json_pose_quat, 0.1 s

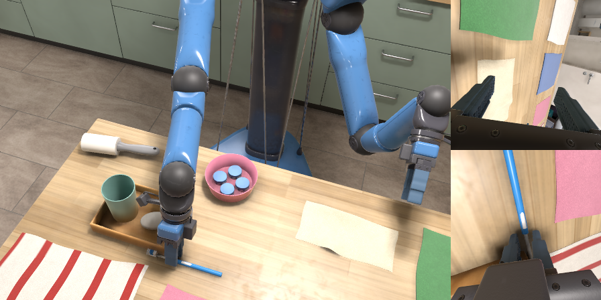R 796 -5 899, 32 2 -95, 95 3 33, 22. L 535 480 1025, 77 3 -64, 64 -6 77, 94. Camera 1212 264 1863, -61 -21 -77, -33 94 1
{"right": {"position": [0.796, -0.005, 0.899], "rotation": [0.111, 0.685, 0.709, 0.122], "gripper": 0.022}, "left": {"position": [0.535, 0.480, 1.025], "rotation": [0.284, 0.654, 0.625, 0.318], "gripper": 0.094}}

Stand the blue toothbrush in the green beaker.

{"right": {"position": [0.798, -0.005, 0.896], "rotation": [0.110, 0.685, 0.710, 0.124], "gripper": 0.000}, "left": {"position": [0.536, 0.481, 1.025], "rotation": [0.284, 0.654, 0.625, 0.317]}}
